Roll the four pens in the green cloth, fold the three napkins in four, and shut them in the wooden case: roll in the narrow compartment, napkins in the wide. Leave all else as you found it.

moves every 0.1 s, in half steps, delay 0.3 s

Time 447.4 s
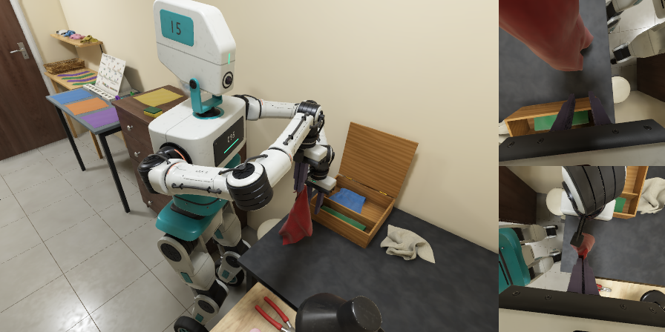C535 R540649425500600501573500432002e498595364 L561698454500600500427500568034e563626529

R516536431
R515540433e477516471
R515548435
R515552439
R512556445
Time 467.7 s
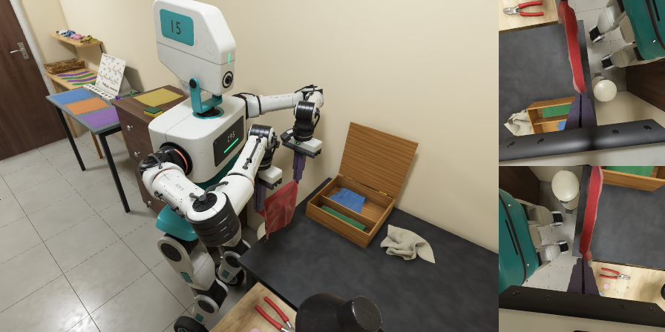C535 R506660416500600500573500432002e481598345 L543660455500600500427500568002e563609525

hold
hold
hold
hold
hold
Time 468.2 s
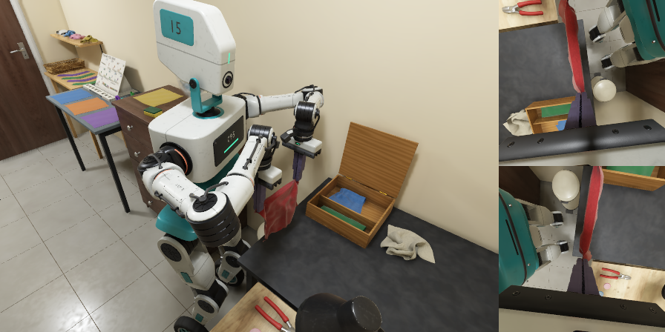C535 R506660415500600500573500432002e481598345 L543660455500600500427499568002e563609525

hold
hold
hold
hold
hold
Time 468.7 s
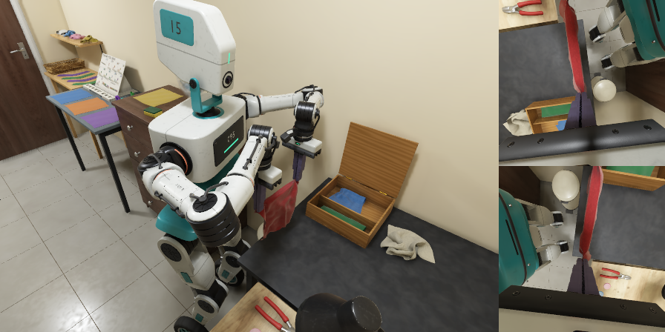C535 R506660415500600500573500432002e481598345 L543660455500600500427499568002e564609525

hold
hold
hold
hold
hold
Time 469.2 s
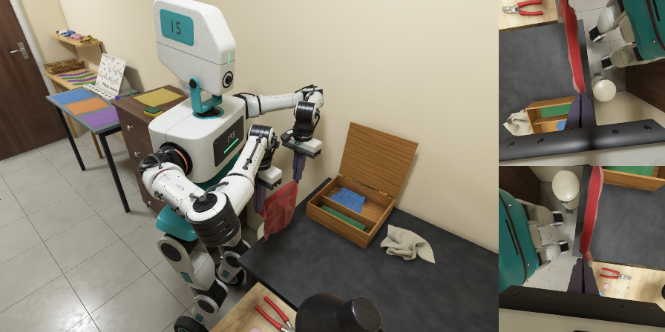C535 R506660415500600500573500432002e481598345 L543660455500600500427499568002e564609525

hold
hold
R498508500 L500508500
R498516500 L500518500
R500522500 L500522500
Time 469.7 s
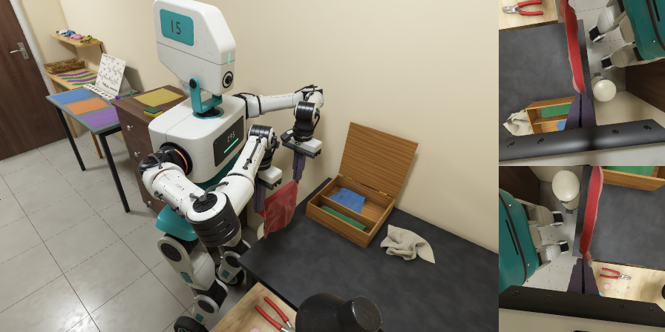C535 R506660415500600500573500432002e481598345 L543660455500600500427499568002e564609525

R502524500 L500524500
R504526496 L505528494
R511528491 L511528489
R521524478 L522522480
R530518469 L531516471e502502482
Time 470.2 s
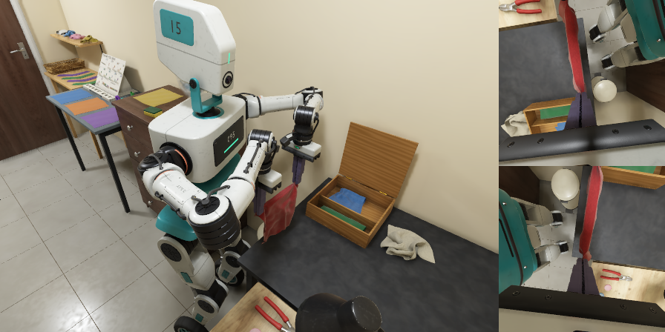C535 R506664416500600500573500432002e481600345 L542664455500600501427499568002e564611525

R534510464 L536510466e502496480
R536506462 L538506464
R538508462 L538508462
R540512462 L541512460
R541516460 L541516460
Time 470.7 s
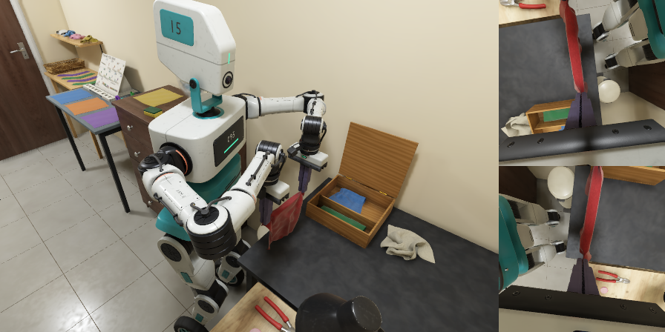C535 R512669410500600500573500432002e479605342 L549669449499600501427499568002e564613521

R539518460 L540520462
R539524460 L540524462
R538528462e498512498 L538530462
R538534464e496510496 L538534462
R538538464 L538538464
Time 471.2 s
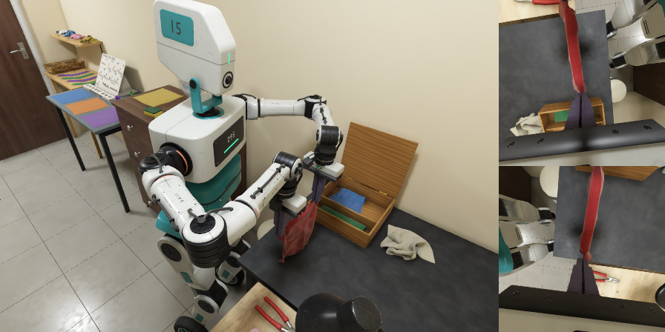C535 R523673399499600500573501432002e477608340 L560673438499600501427499568002e564615512

R536540466 L536542466
R534544467 L534544467
R532544469500498498500 L534544467
R529548471 L531546471
R529548473 L529548473
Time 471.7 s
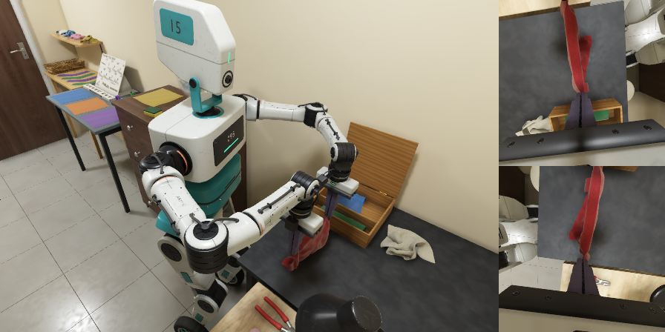C535 R534682389499600500573501432002e477613340 L570683428499600501427499568002e563619503

R527548475 L525550475
R524548479 L523548476
R522548480 L522548480
R520548482 L522548480
R518546482e507516507 L520548480
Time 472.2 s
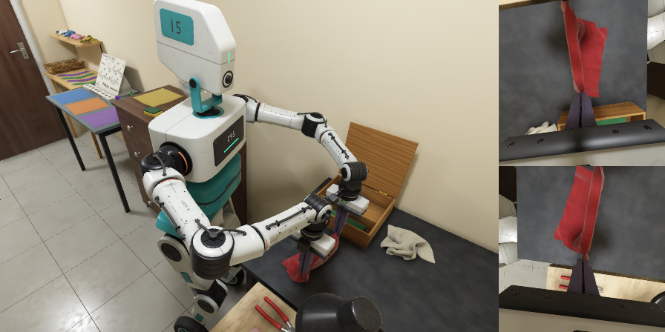C535 R542695381499600500574501432002e479619341 L578695421499600501427499568002e561625493

R520544480e511514509 L520544482
R520540482 L520540482
R518534484 L518534484
R516528486 L514528485
R511522489 L513522487
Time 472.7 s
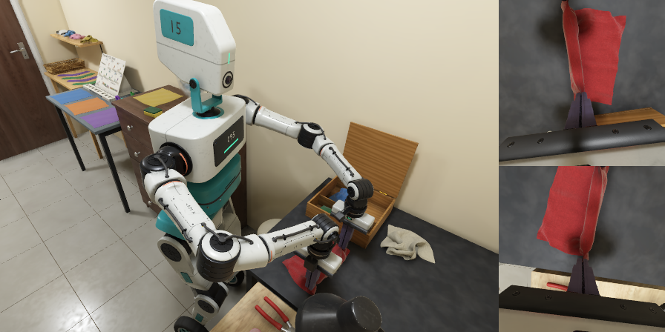C535 R547708376500600500574500432002e482625344 L584708415499600501427499568002e557631484

R509518491 L511518489
R509514491 L509514491
R507512493 L507510495
L504506498
hold
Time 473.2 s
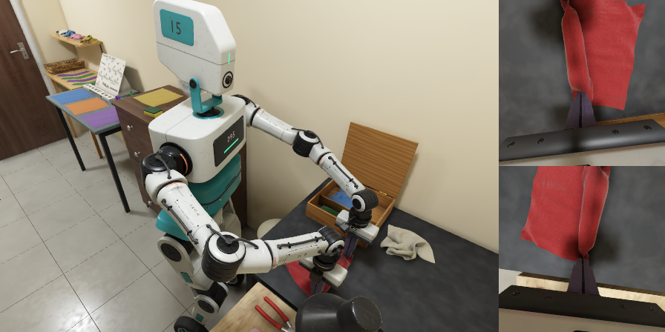C535 R551716372500600500574500432002e484629346 L588716412499600501427499568002e551634475

hold
hold
L500500500500500500510
hold
hold
hold
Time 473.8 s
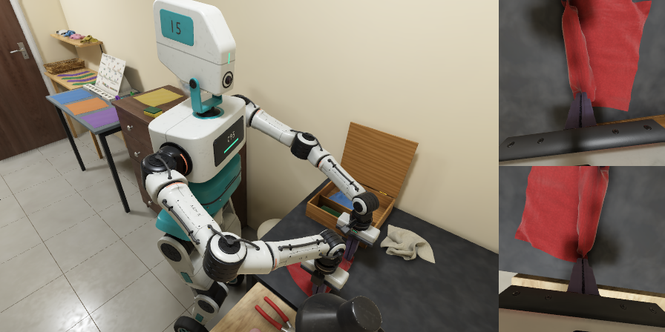C535 R552717372500600500574500432002e484629347 L588717411500600500427499568002e550635473

L500500500500500500512
hold
L500500498500500500512
hold
hold
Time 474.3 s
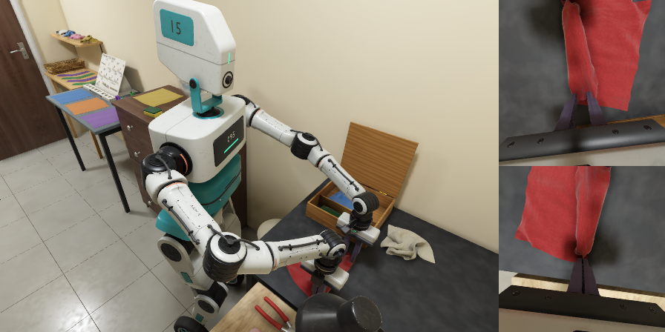C535 R552717371500600500574500432002e484629347 L589717411500600501427499568024e550635473

hold
L500486500
L498472500
L498468504
L493472505e518478520
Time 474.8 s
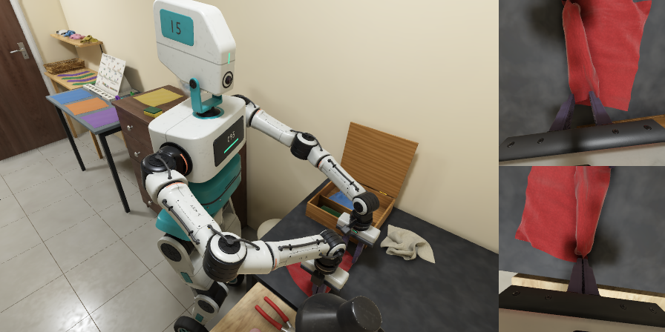C535 R552717371500600500574500432002e484629347 L588717411500600501427499568036e549635472

L489472507e519480526
L487476511
L491484509
hold
hold
